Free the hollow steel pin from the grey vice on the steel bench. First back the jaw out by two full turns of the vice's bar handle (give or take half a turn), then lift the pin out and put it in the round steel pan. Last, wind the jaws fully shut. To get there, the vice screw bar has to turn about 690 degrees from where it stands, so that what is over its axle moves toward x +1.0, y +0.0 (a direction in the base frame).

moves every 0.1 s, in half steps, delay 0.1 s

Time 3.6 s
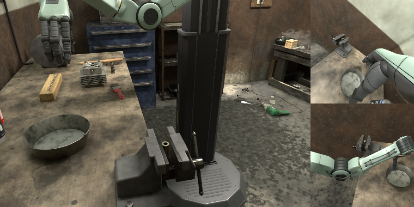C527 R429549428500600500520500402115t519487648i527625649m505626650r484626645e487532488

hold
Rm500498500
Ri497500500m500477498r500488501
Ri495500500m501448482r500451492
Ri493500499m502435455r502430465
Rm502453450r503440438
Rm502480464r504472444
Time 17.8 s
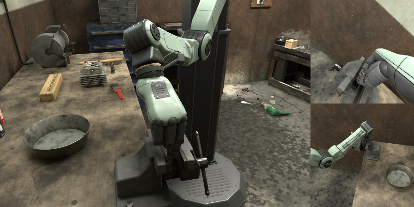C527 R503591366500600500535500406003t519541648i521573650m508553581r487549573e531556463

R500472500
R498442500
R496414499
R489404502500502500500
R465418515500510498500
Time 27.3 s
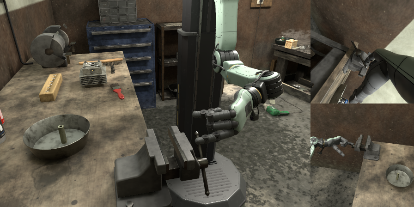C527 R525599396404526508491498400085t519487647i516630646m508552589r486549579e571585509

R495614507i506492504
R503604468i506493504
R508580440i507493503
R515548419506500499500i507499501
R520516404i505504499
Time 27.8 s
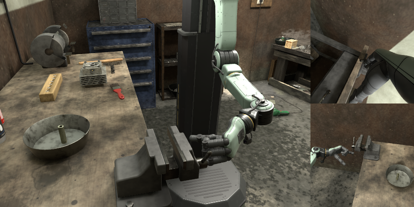C527 R525622394404525509490498400079t519487647i518619650m508552589r486549579e571583502

R520478402i503511497
R520426406i502516496
R516394430i501519494
R506392477i497522493
R495406519i495516493
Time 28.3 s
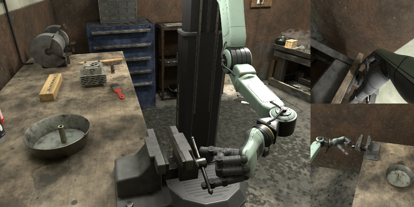C527 R529612371404525510490501401079t519487647i526618651m508552589r486549579e575575479

R489418543i495511495
R483440568i494505497
R476470597i493502498
R474512611i495497501
R474560607i497492503
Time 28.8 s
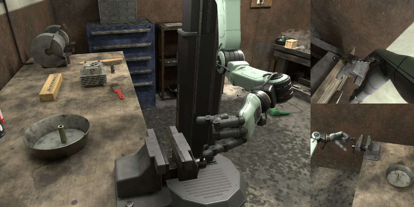C527 R526594387404527507492500400089t519487647i519638643m508552589r486549579e571583502

R480600574i500489505
R488626524i504485507
R499624480i505484507
R507598446i505488505
R512566425i506494503
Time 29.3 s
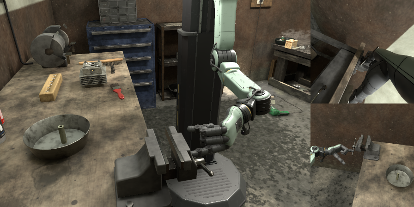C527 R523618396404525508491497400081t519487647i516621649m508552589r486549579e571584503

R516530413i505501501
R521484398i505507499
R521442396i503511497
R516406428i501516495
R507384467i500520494
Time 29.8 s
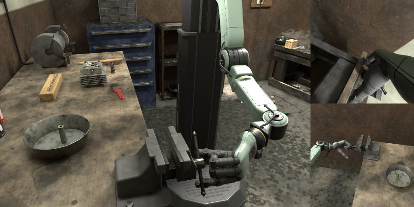C527 R527616373404525510490501401076t520487647i525612653m508552589r486549579e574575480

R496394510i499518494
R488418547i497516494
R482440570i496510495
R480464582i495504498
R475504603i493499500
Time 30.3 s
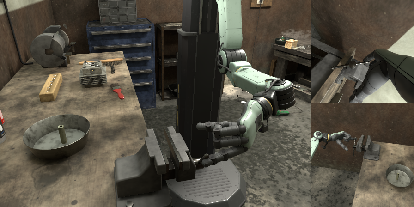C527 R525594381404527508492501400087t519487647i526634646m508552589r486549579e572581494

R474550607i494496501
R480594582i495489504
R487618540i500484507
R497616491i503482508
R503606456i504484507
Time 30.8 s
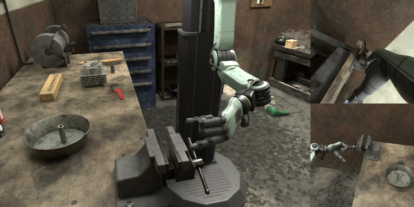C527 R521608399404526507491497400088t519487647i514635643m508552589r486549579e570585510

R511576431i504488505
R519536412i505497501
R522504400i505503500
R520458400i504511498
R517408410i503517496
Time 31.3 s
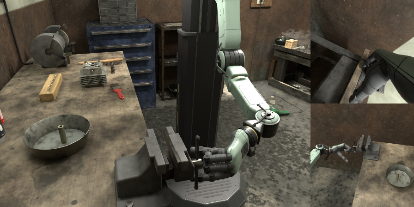C527 R524623381404524510490499401074t519487647i520608652m508552589r486549579e573579487

R508390451i499520494
R500396500i497521493
R492414535i496516493
R487428553i497512494
R481456580
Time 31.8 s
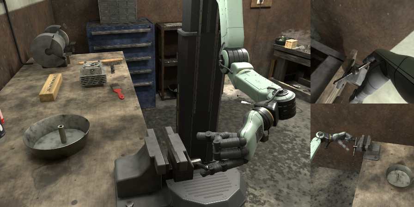C527 R526600374404526509491501400083t519487647i525626648m508552589r486549579e573577484

R475488605i496504497
R474534609i495499500
R476580595i496494502
R483612552i500491504
R493628505i504487506
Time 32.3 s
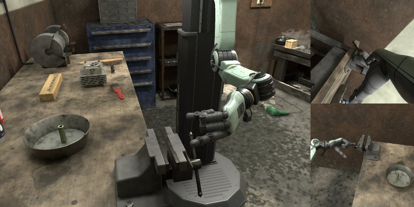C527 R520603399404526507492498400089t519487647i514637642m508552589r486549579e570585510

R504614464i505488505
R511582435i505491504
R515552419i506497502
R519514408i506503500
R522464388i504506498
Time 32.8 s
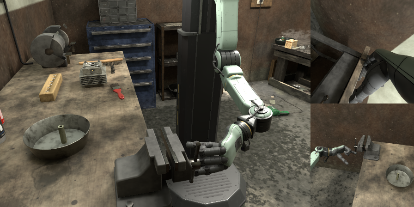C527 R522624386404525510490499401078t519487647i519615651m508552589r486549579e572580489

R518422404i502510497
R511396445i499513497
R503388484i499510498
R493404527i497504499
R486426561i495502499
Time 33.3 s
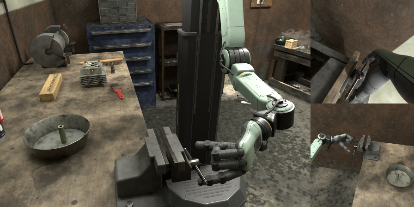C527 R525605370404526510490502400080t519487647i526619650m508552589r486549579e573576480

R481446578i494499500
R479480594i494494501
R474524611i496490502
R476572597i497486504
R483612564i500481506
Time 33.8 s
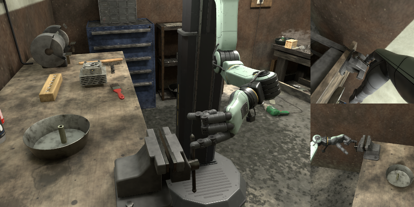C527 R520596391404527508492500400086t519487647i518631645m508552589r486549579e570584503

R493618515i503481506
R502604474i504482505
R509584447i504491502
R514552425i504499501
R519518408i504505500
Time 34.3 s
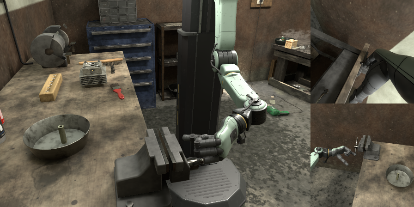C527 R519621393404525509490499400073t519487647i517606652m508552589r486549579e570583502

R521486398i503508499
R520436402i501513498
R515392423i500517497
R505386470i499519496
R495400515i495517496
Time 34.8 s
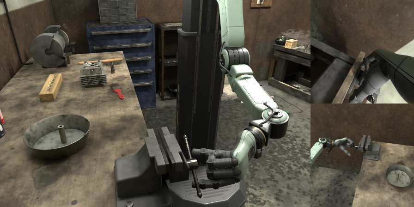C527 R523613371404525510490502401072t519487647i526604653m508552589r486549579e573575479

R490416539i495510497
R484436560i494502499
R477466593i496497500
R474502611i495493502
R478536600i496487504
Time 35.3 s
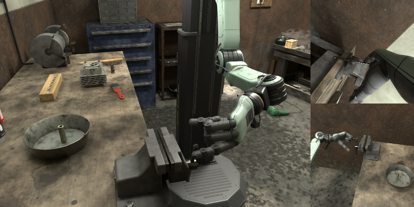C527 R521594382404527508492501400085t519487647i521629646m508552589r486549579e571581494

R482558572i498482505
R487562542i501480505
R495556519i503484504
R499544508i503491503
R501528504i503494502
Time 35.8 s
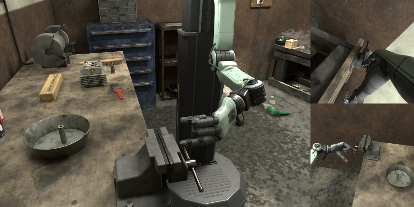C527 R517606399404526509491499400077t519487647i517614650m508552589r486549579e569585510

R499520504i504496501
Ri505496501
Ri506496501
hold
Ri507497502
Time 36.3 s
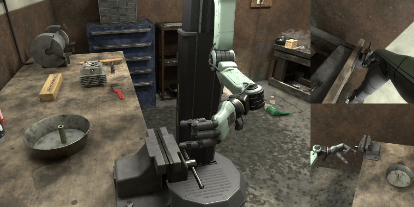C527 R517608399404525508491497401077t519487647i516614650m508552589r486549579e569585510

Ri508496502
R502510500i509496502
R504492499
R510476500i510496502
R532466503i507497501
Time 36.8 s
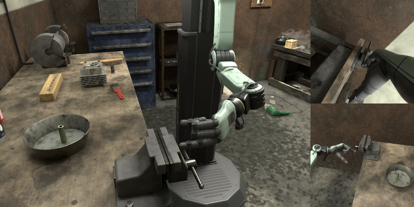C527 R517606399404526509490498401077t519487647i522614651m508552589r486549579e570585510

R553464509
R571468512i496510498
R579472513i494513497
R575478512i494511497
R565482511
